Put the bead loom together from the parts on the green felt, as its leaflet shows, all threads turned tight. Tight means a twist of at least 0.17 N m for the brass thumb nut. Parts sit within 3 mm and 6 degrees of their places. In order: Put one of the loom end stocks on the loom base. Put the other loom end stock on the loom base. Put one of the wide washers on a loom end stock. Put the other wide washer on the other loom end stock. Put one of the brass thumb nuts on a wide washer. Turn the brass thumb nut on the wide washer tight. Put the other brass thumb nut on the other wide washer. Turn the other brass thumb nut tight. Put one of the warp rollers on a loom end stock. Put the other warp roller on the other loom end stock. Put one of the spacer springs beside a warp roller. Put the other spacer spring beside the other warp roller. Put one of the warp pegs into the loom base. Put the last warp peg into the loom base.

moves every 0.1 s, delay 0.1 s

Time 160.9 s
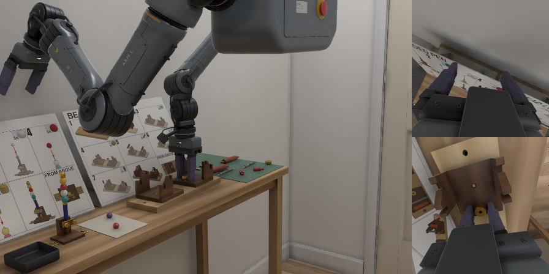C512 R482607618500600500586500450031e520488660 L372532574449585513538509592094e446537510

R500500500500446500500
R500500500500450500500
R499500501500468500500
hold
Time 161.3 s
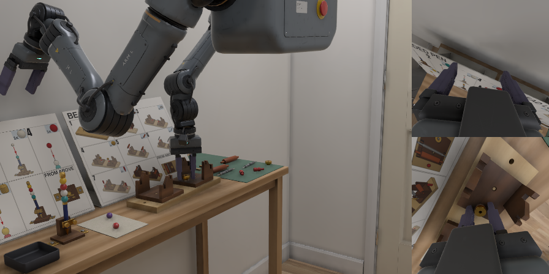C512 R482607618500600500597500523031e517485658 L372532575449585513538509592094e446537510

hold
R500500500500500500469
hold
hold
hold
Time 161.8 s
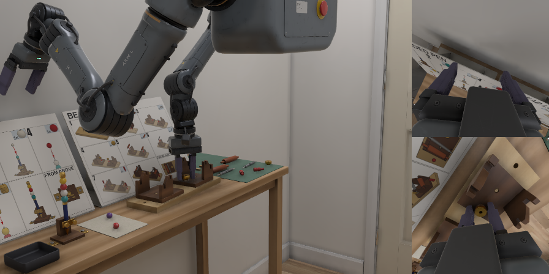C512 R482607618500600500596500527030e516484658 L372532575449585513538509592094e446537510

hold
hold
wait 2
R500500500500523500500
R500500500500546500500
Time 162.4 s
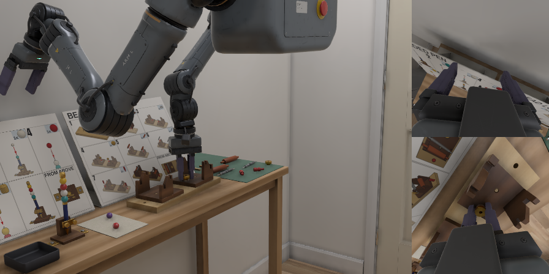C512 R482607618500600500599500514022e517485658 L372532575449585513538509592094e446537510

R500500500500553500500
R500500499500553500500
R500500499500553500500
R500500499499554500500
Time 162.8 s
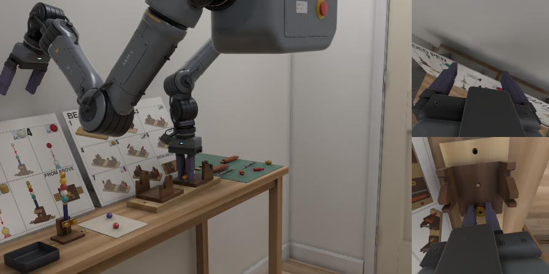C512 R482607618500600500584500446022e522491660 L372532575449585513538509592094e446537510

R500500499500554500500
R500500499500553500500
R499500499500553500500e510512501
R499500500500553500500
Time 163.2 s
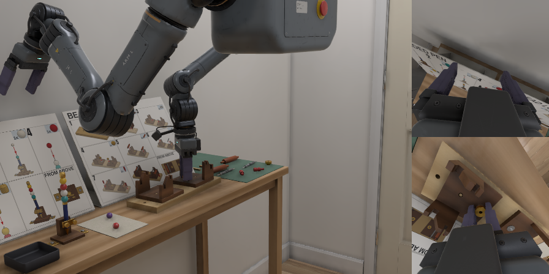C512 R482607618500600500518500402022e527498661 L372532575449585513538509592094e446537510

R499500500500553500500
R499500499500553500500
R499500499500554500500
R499500499500554500500
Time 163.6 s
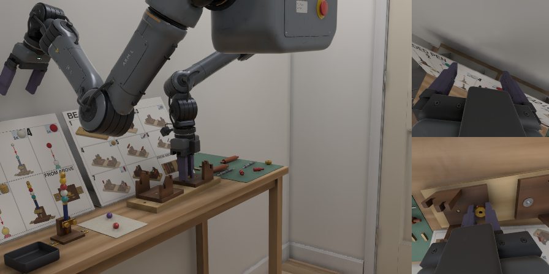C512 R482607618500600500440500420022e531504661 L372532575449585513538509592094e446537510

R499500500500553500500e507510498
R499500500500553500500
R499500500500554500500
R499500500500554500500
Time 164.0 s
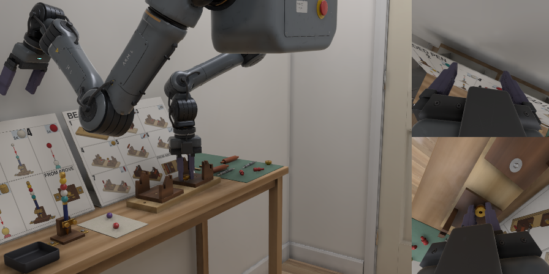C512 R482607618500600500401500489022e535509660 L372532574449585513538509592094e446537510

R499500500500553500500
R499500500500553500500e502504499
R500500500500554500500e500500500
R500500500500551500500e500501500
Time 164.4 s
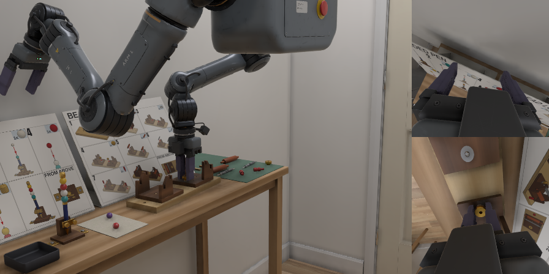C512 R482607618500600500423500564024e538514658 L372532574449585513538509592094e446537510

R500500500500532500500
R500500500500511500500
hold
hold
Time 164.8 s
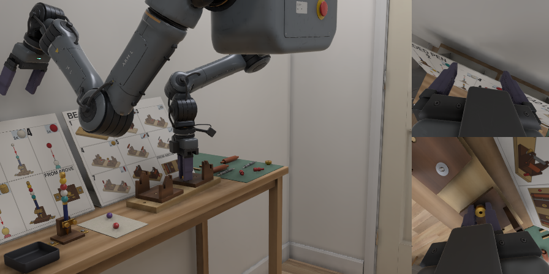C512 R482607618500600500452500588022e538514658 L372532575449585513538509592094e446538510

R500500500500518500500
R500500500500535500500e498497501
R500500501500540500500
R500500500500537500500
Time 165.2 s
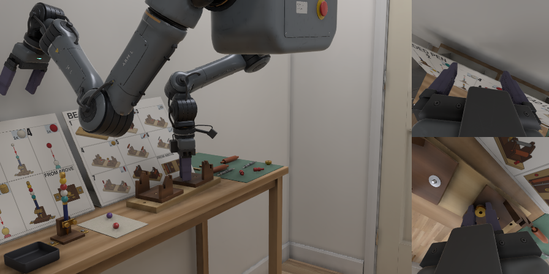C512 R481607618500600500492500600023e538514658 L372532575449585513538509592094e446538510

R501500500500523499500
R500500500499509500500
R500500500
hold
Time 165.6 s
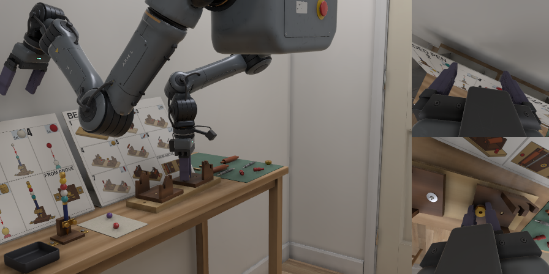C512 R482607618500600500512500599023e539515658 L372532575449585513538509592094e446538510

R500500500500500500510
R500500500500500500508
hold
hold
hold
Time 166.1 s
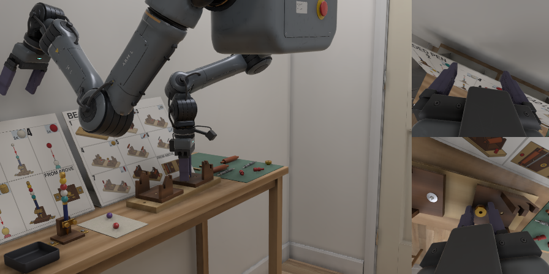C512 R482607618500600500512500599033e539515658 L372532575449585513538509592094e446538510

hold
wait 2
R501486501e494484508
R503472503500498500500e491469515
R509463511500493500500e496458521
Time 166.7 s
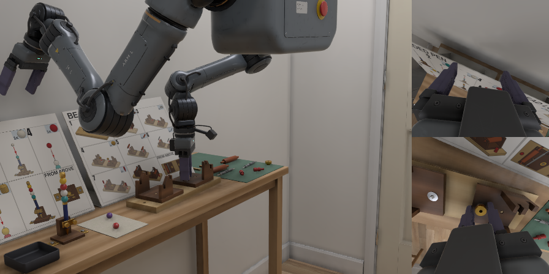C512 R482605618500600500512500599031e538513659 L372532574449585513538509592094e446538510

R517461516500487499507e504452525
R523468522500484499500e512453524
R525477524500482500500e522464520
R526484524500482500500e529477516
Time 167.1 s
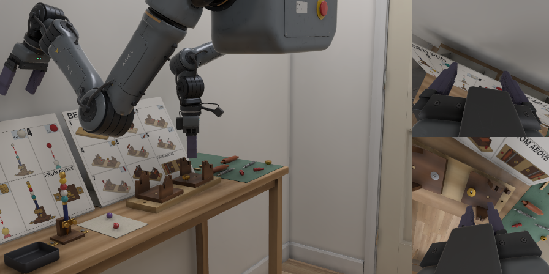C512 R488589625500600500495500600031e540493669 L372532575449585513538509592094e446538510

R526489524500482499500e531484513
R525492524500481499500
R525494525500481500500
R526497525500482500500
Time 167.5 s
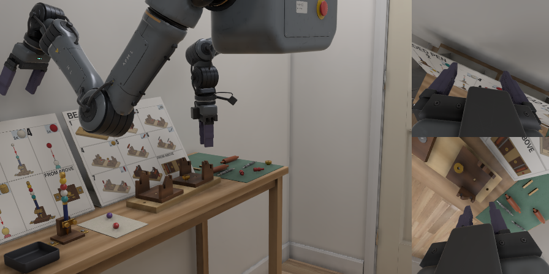C512 R500583635500600500467500595038e553485675 L372532574449585513538509592094e446538510

R526499524500482500500
R525500525500481500500
R525500525500481500500
R525500524500482500500
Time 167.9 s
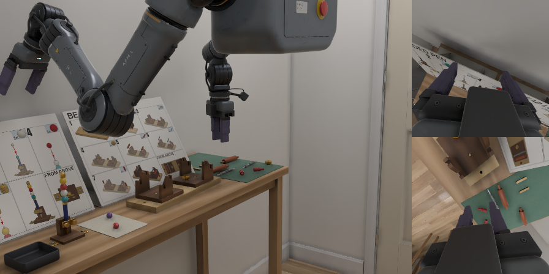C512 R511583646500600500442500581038e570482677 L372532574449585513538509592094e446538510

R525500524500482500500
R525500524500481500500
R526500525500481500500
R526501525500481500500
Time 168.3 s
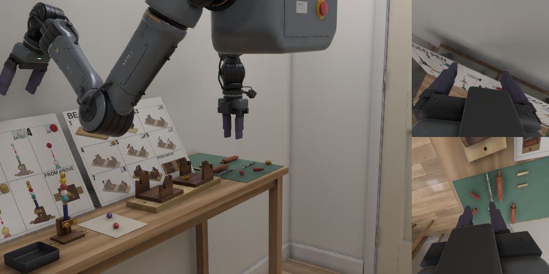C512 R524583658500600500419500559038e588478676 L372532575449585513538509592094e446537510

R525501525500482500500
R525502525501482500500
R526504524501481500500
R526507524500481500500
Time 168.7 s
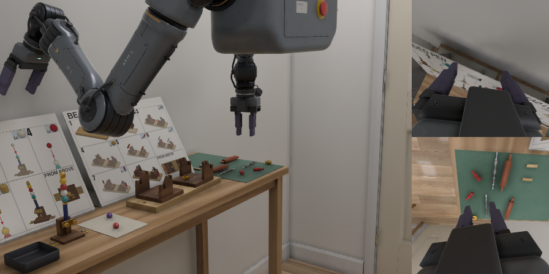C512 R535583669500600500406500534038e600476672 L372532575449585513538509592094e446537510

R525509524500481500500
R525513525500482500500
R525517524500482500500
R523524523501483500500
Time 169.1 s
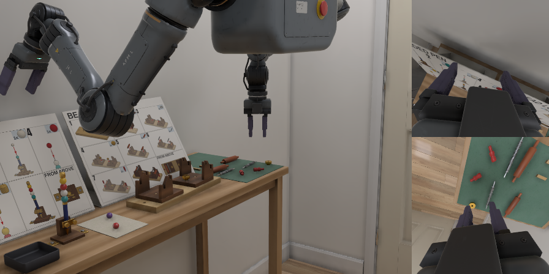C512 R545587679500600499400500510038e605476670 L372532575449585513538509592094e446537510

R520529520501485500500
R514530512500490500500
R506525506500495500500
R502515502
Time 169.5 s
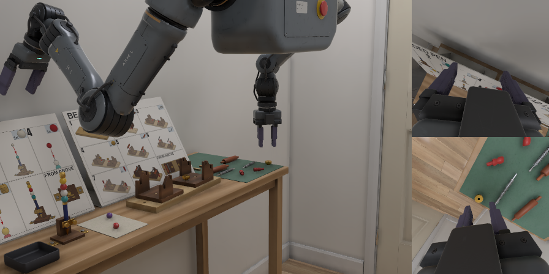C512 R554601687500600500401500487038e604479671 L372532575449585513538509592094e446537510

hold
R500500500
hold
hold
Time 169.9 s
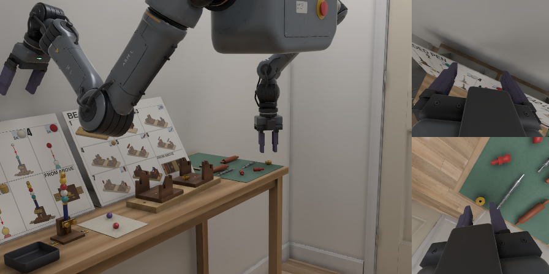C512 R555603687500600500401500487038e603480671 L372532575449585513538509592094e446537510

hold
R500508499e495500502
R500516499e491504503
R500518499500499501500e490506503
R501518500
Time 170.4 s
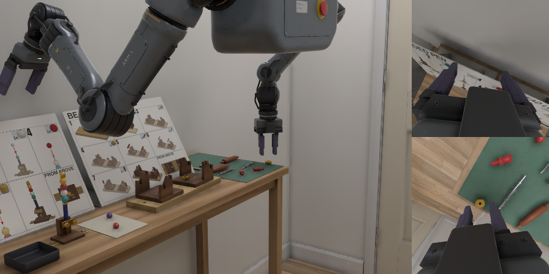C512 R554608687500600500401500486038e600481672 L372532575449585513538509592094e446537510

R501516501
R500513499
R500507499
R500502500
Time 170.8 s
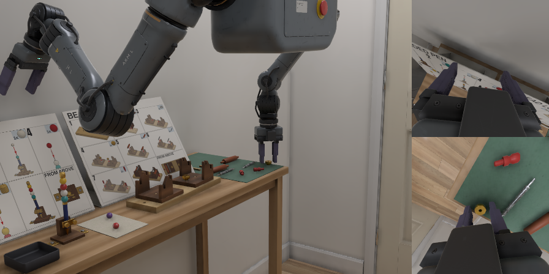C512 R555614687499600500401499486038e597484672 L372532575449585513538509592094e446537510

hold
R500500500500500500462
R500500500
hold
hold
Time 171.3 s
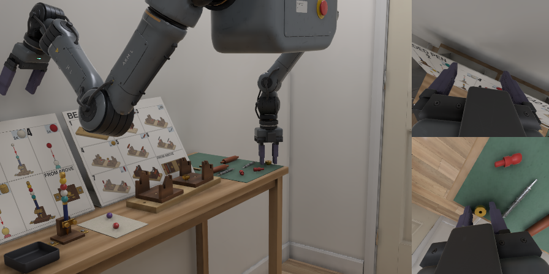C512 R555614687499600500401499486034e597484672 L372532574449585513538509592094e446537510

hold
hold
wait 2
R498486498
R495472495500498500500
